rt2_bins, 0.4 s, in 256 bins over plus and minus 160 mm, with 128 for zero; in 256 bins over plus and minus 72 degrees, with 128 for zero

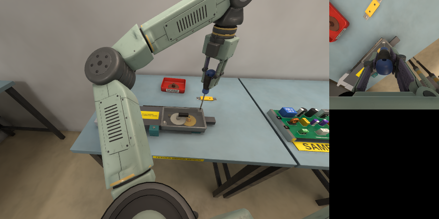R 570 -304 214, 0 0 -100, -91 -41 0, 31. Base. Head -17 45. Camera 233 -24 459, 68 -21 -71, -29 -96 0

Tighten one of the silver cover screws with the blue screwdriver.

0 129 129 128 128 127 39 254 128 128 128 128 128
